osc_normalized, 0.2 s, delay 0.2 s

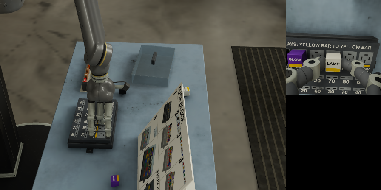R 469 -397 925, 0 0 -100, -9 -100 0, 21, tips 0 -24 175, 30 97 176, 0 21 177, -30 95 177. Camera 574 -1607 2027, 3 77 -64, 100 -4 0

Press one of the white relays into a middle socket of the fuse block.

[0.000, 0.000, 0.000, 0.000, 0.000, 0.000, 0.91, 0.000, 0.000, 0.000, 0.000, 0.000, 0.000, 0.000, 0.000, 0.000, 0.000, 0.000, 0.000]
